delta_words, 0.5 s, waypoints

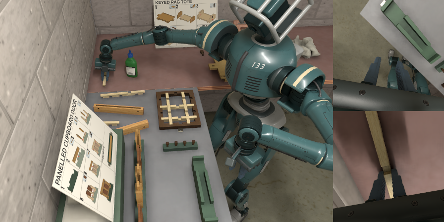R -349 1005 1314, -17 99 -2, 98 17 7, 15. L 242 811 554, 0 100 0, -59 0 81, 32. Base. Camera 1871, 0 69 72, 100 -1 0

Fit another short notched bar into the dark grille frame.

R right 11 up 37 near 7 tipaway 1 ccw 3 close 15 L right 17 up 9 near 26 ccw 1 B500500500
